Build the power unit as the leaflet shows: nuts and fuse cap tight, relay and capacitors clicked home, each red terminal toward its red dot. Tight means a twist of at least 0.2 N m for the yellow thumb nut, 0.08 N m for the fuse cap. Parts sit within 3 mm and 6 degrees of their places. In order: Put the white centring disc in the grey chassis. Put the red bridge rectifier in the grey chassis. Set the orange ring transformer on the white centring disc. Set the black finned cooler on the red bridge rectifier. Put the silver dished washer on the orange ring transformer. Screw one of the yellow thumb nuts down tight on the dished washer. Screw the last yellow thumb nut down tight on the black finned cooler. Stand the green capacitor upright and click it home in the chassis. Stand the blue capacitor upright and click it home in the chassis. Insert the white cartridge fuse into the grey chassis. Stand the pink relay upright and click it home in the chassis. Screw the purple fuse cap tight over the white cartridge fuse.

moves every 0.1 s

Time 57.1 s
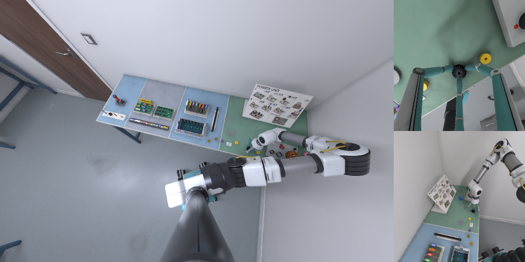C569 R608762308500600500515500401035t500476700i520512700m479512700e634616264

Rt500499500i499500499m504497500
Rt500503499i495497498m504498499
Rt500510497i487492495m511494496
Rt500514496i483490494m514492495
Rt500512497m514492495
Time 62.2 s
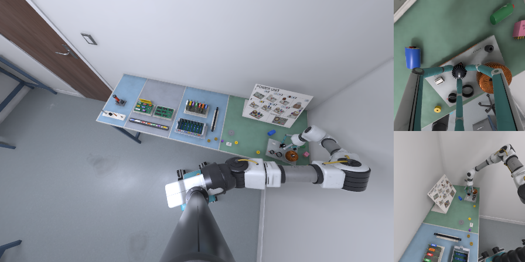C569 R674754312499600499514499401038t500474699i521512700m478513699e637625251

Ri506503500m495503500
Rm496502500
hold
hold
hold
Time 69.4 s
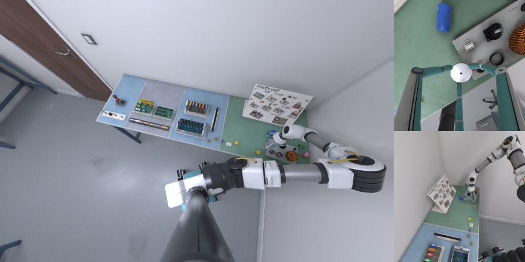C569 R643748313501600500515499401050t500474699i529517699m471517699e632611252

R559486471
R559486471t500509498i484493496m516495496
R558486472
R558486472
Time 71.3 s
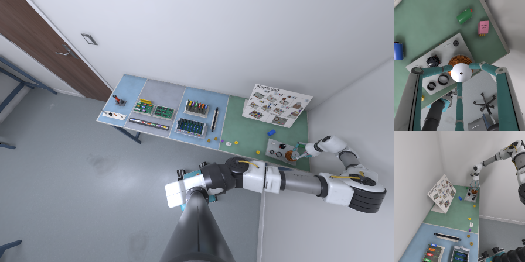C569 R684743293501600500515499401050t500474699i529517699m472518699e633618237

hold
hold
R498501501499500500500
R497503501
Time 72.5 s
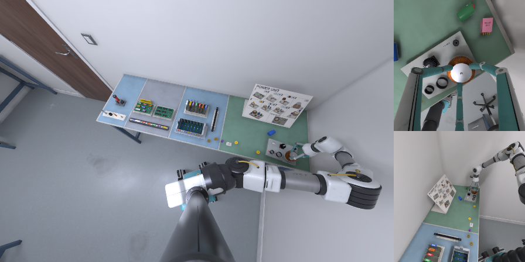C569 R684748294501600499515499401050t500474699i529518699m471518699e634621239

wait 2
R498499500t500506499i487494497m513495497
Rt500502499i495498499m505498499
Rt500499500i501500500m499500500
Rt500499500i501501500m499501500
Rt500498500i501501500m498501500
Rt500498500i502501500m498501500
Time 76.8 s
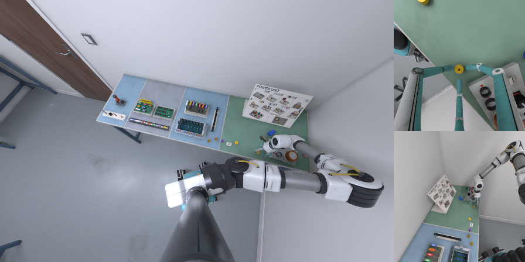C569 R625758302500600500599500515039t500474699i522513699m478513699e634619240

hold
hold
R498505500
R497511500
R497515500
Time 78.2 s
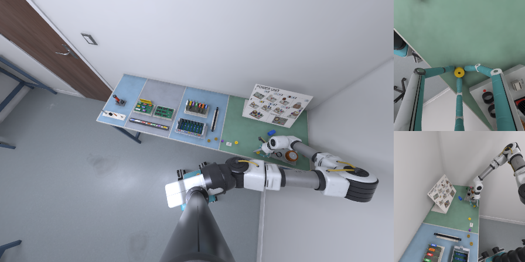C569 R625763302500600500599500515030t500479699i518511699m482511699e636622244

Rt500504500i497498500m504498500
Rt500504500i497498500m504498500
Rt500504500i496498500m504497500
Rt500501499i498499499m502498499
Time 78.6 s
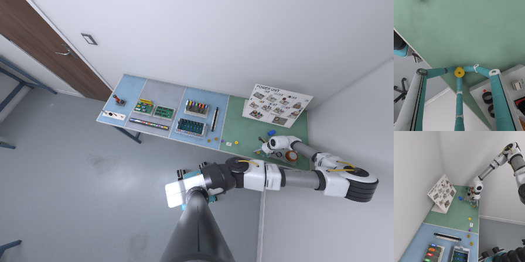C569 R625763302500600500599500515023t500482700i516509700m485509700e636622244

Rt500506498i492495497m508495497
Rt500510496i487492494m514492494
Rt500512496i485491494m515491494
hold
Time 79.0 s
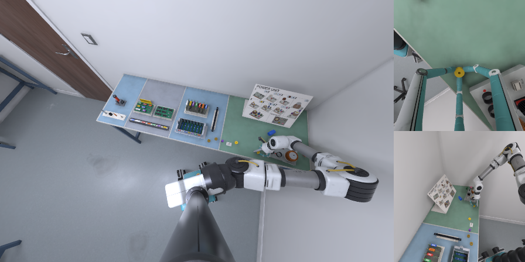C569 R625763302500600500599500515021t500483699i515508699m486508699e636622244

Ri486492495
hold
hold
R500489500
R502480499
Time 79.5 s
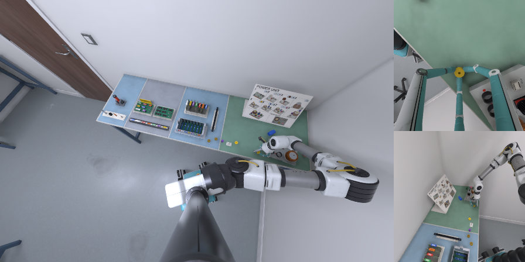C569 R625762302500600500599500515020t500484698i514509699m486508699e635622243

R511473498500499500500
R521474495499497500500e494493479
R535479494500496500500e495499477
R545483492500494500500e496503478
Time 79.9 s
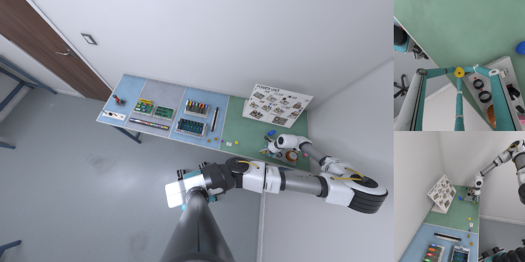C569 R634753300500600500598500518020t500484698i514509699m486508699e633618237

R552485491500493500500e498507480
R556485491500493500500e499510483
R557486491500493500500e501513487
R558486490500493499500e502514490
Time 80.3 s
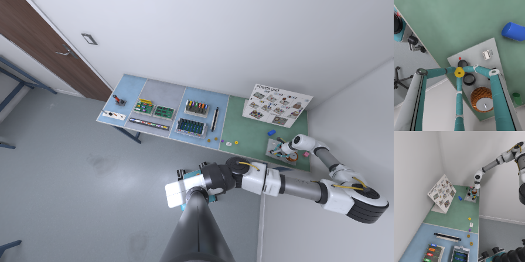C569 R653749297500600500596500527020t500484698i514509699m486508699e632620230

R558485490500492499500
R558485490500492499500
R556485491500492499500
R553486492500493499500
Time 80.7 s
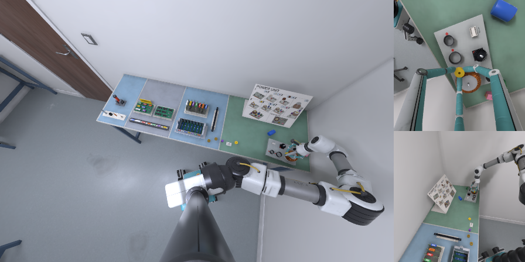C569 R673744294500600500593500536020t500484698i514509699m486508699e632624227

R543488493500494499500
R531491495
R517494497
R506497499500499500500
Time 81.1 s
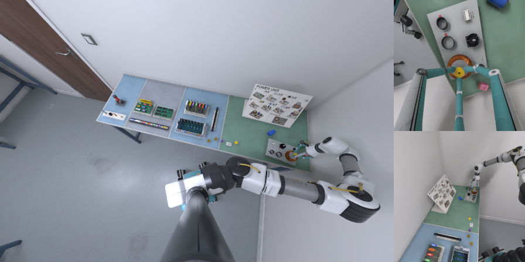C569 R684742292500600500592500539020t500484698i514509699m486508699e633627228

hold
hold
R498498500499500499500
hold
hold
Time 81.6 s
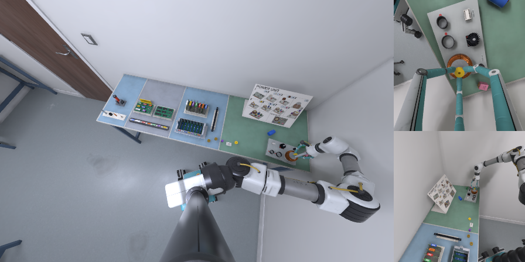C569 R684742292501600500592500540020t500484698i514509699m486508699e633627229

R499499501
R499500501
R499503501501500500500
R499505501501500501500t500510497m516492494
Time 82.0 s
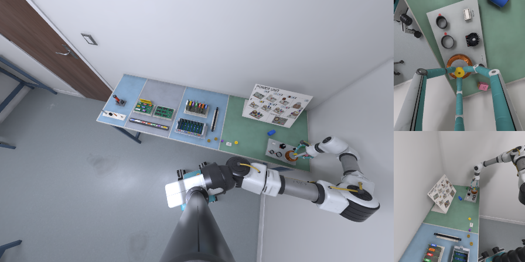C569 R684743292501600500592500540020t500484698i514509699m486508699e634627229

R499507501
R499507501
R499507501
R498506500
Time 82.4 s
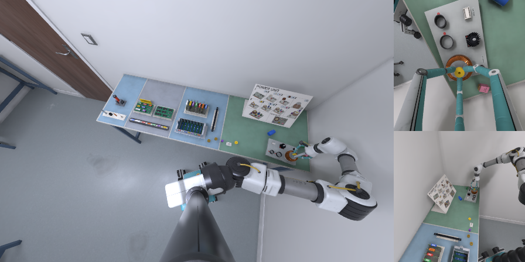C569 R685745292500600500592500540020t500484698i515508699m487509699e634629229

R498504500
Rm515491494
hold
hold
R499500501500521500500
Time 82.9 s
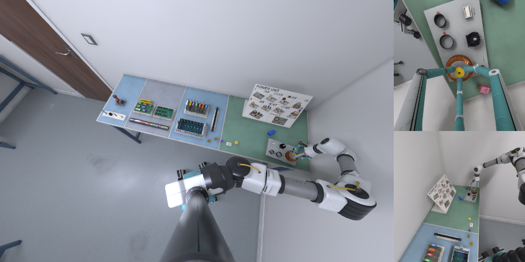C569 R685746292500600500592500540020t500484698i515508699m487509699e634629230

R498499501500543500500e502499509
R498499501500560500500
R498499501500564500500i485493495m514490494
R498499501500565500500
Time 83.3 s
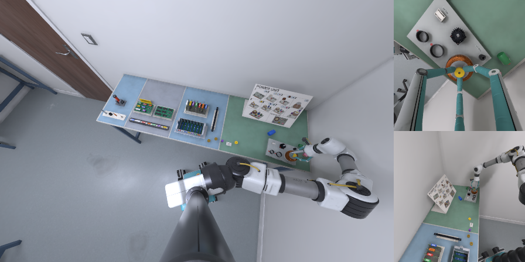C569 R684746292500600500599500483020t500484698i515508699m487509699e634626232

R499499502500565499500
R499499502500565499500
R499499501500565500500
R499499501500565500500
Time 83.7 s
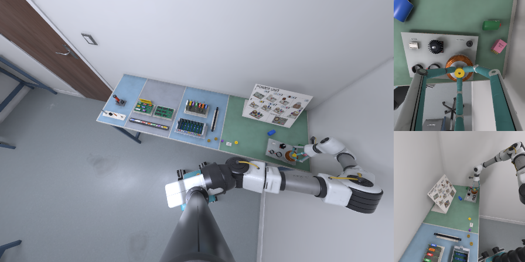C569 R685746292500600500559500419020t500484698i514509699m486509699e634621237

R499499501500565500500e501494517
R499499501500565499500
R499499501500565499500
R499499501500565500500
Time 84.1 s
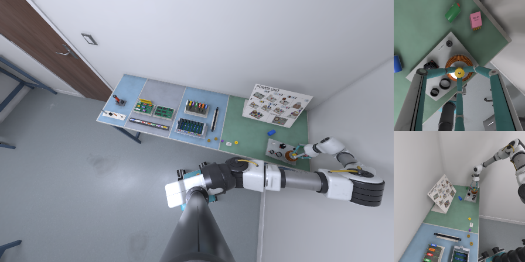C569 R685746292500600500486500401020t500484698i514509699m486509699e633616242

R499499501500565500500
R499499501500565500500
R499499501500565499500
R499499501500565499500
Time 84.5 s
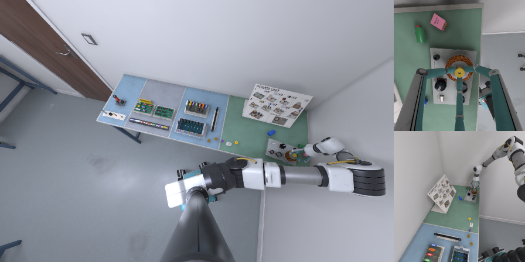C569 R685746292500600499420499439020t500484698i515509699m487509699e632612249

R499499501500565499500
R499499501500565500500i484493494m513489494
R499499501501565500500
R499499501501565500500e499500521
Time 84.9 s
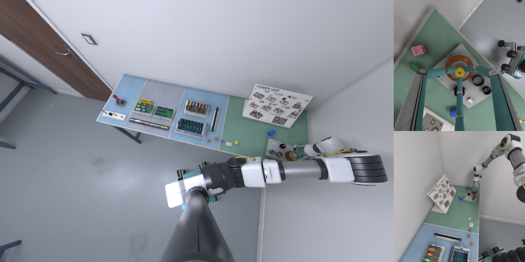C569 R685746292500600499401500512020t500484698i515509699m487509698e631608257

R499499500500565500500
R499499501500564500500
R499499501500564500500
R499499501500565499500
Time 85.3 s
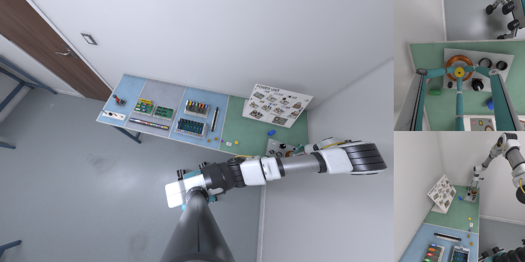C569 R685746292499600500437500578020t500483699i515508699m487508698e629605264

R499499500500562500500t500508498i488495496m510493497
R499499501500548500500t500503499i496499499m503498499
R499499501501528500500t500499500i501500500m500501500
R499499500500493500500i501501500m499501500
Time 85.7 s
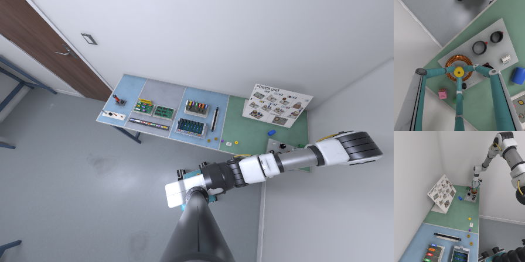C569 R685746292499600500493500600022t500481699i516507699m486508698e627604271

R498499500500462500500t500499500i501502500m498501500e508509484
R498499500500440500500t500499500i502502500m498501500
R499499499500433500500
R499499499500431500500t500500499
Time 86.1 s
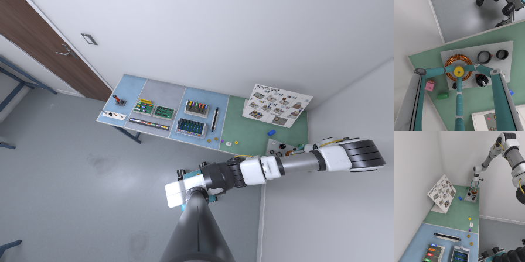C569 R685747293499600500442500581027t500479699i518510699m484509699e629605264

R499498499500432500500
R499498499500432500500m499501500
R499498499500432500500t500499500i500501500m498501500
R499499499500432500500t500499501i501501500m498501500
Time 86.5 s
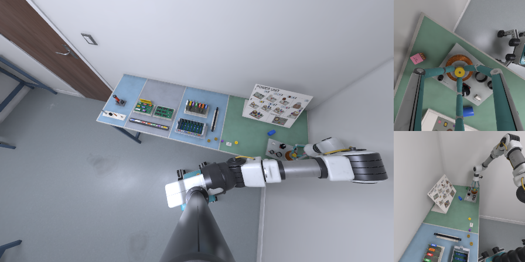C569 R685747292499600500401499513029t500479698i518510699m483510699e631608256

R498499499500432500500t500499501m498501500
R498499499500431500500m498501501
R499498500500431500500
R499498500500432500500t500499500e507522479
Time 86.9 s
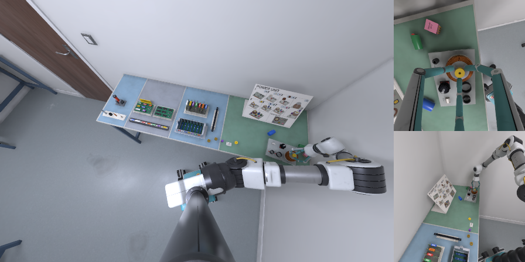C569 R685747292500600500423500436032t500478699i519511699m481512699e632612249

R498498500500432500500
R498499500500432500500i500500501
R499499499500432500500
R499499500500432500500
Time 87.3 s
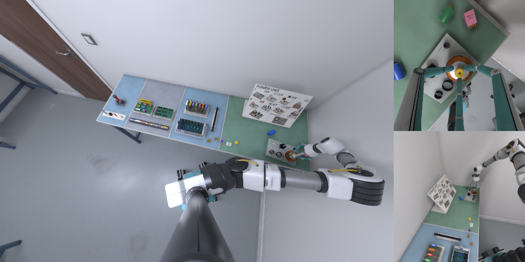C569 R685747292500600500493500400033t500477699i520511700m480512700e633617241

R499499500500432500500
R498498500500431500500
R498498500500431500500
R498498500500431500500
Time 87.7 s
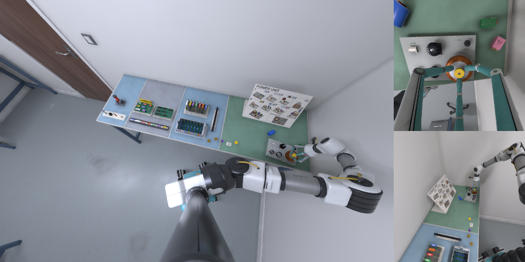C569 R685746292500600500568500427033t500477699i519511700m480512700e634622235

R498499500500432500500
R499499500500432500500
R499499500500436500500e504522494
R499498500499454500500
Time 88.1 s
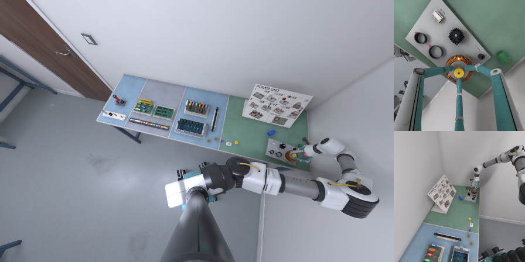C569 R685746292500600500600500498033t500477699i519511700m480512700e634627231

hold
R498498500500492500500
Rt500502500i497498500m502498500
Rt500504500i495497500m504497500
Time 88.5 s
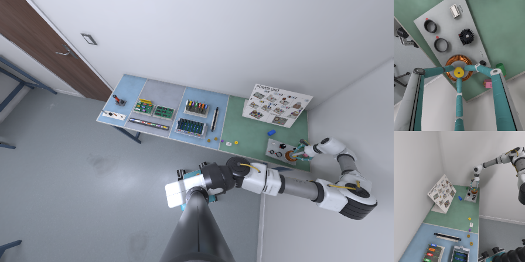C569 R685746292500600500598500520033t500477699i519511700m480512700e634629230

Rt500504500i495497500m504497500
R498499501t500504500i495497500m505498500
Rt500504500i499500499m505498500
Rt500501500i497499499m502499499
Rt500505498i491495497m508495497
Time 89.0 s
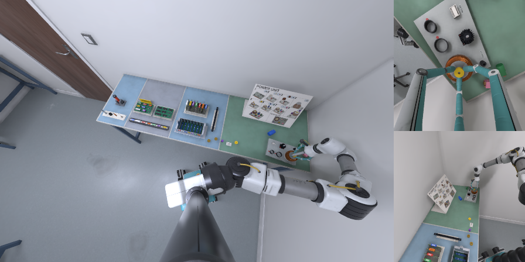C569 R685746292500600500598500520023t500482700i515509700m485509700e634629230

Rt500508497i487492495m511493495
hold
Ri489493496m512494496
hold
hold
Rm511494496
hold
R498498501
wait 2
R498498501500521500500
R498498500500543500500
R498498500500560500500
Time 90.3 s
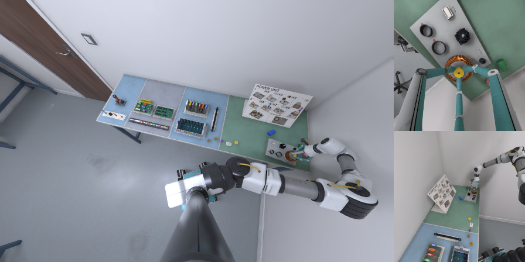C569 R684746293500600500600500508021t500482699i514508699m486508699e634627231

R498498500499564500500e502493515
R498498501499565500500
R498498500500565500500
R498498500500565499500i487493496m511492496
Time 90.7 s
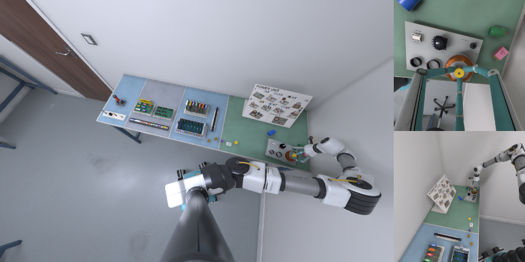C569 R684747292500600500572500430021t500483699i514508700m486509699e634623235

R498498500500565499500t500508497i486493495m512491495
R498498500500565500500i485492495m513491495
R498498500500565500500t500509497i484492494
R498498500500565500500m513490495
